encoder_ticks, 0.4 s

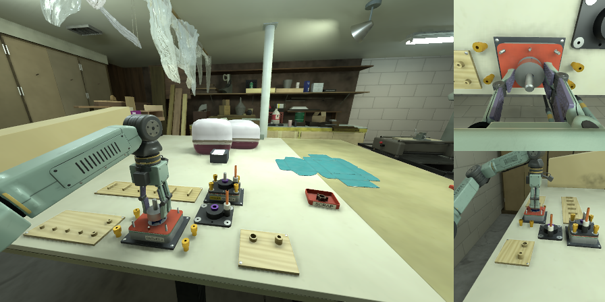R joints -55 118 69 90 60 108 -16, 690 19 81, 0 0 -100, -50 -87 0, 51. Torso joints 601. Base. Camera 242 -35 378, 89 -36 -28, -37 -93 0
1421,3388,2836,3077,2735,3277,1870,51,601,0,0,2048

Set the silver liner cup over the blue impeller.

1420,3380,2843,3088,2741,3267,1866,41,600,0,0,2048
